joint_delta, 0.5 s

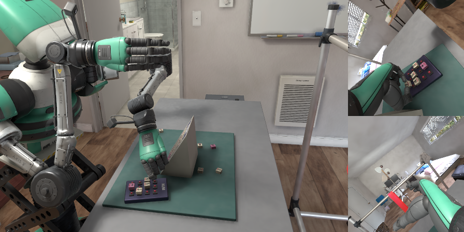R joints 64 1 -25 133 5 -91 99, 498 8 440, 55 83 -13, 84 -53 15, 96, tips 15 -12 123, 21 106 124, 4 106 125, -13 107 122, -28 104 102. L joints 104 38 -98 117 61 -53 24, 488 -10 56, 21 12 -97, -49 87 0, 5, tips 18 -32 107, 19 -60 108, 6 -45 65, -10 -42 57, -22 -41 52. Torso joints 175. Camera 837 -592 575, -39 81 -43, 91 42 -4

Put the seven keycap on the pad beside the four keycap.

L494497498494498499503495t500497498i501504498m500500500r500501500l500500500
